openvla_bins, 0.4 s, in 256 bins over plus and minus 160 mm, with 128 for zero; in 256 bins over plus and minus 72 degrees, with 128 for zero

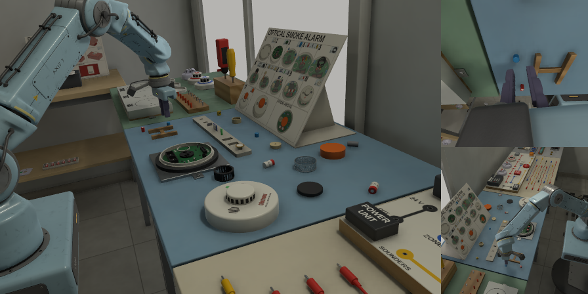R -184 -115 1205, 10 92 37, 49 28 -82, 19. Base. Camera 384, -9 -92 -38

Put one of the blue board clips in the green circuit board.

128 135 133 129 132 129 67 128 128 128
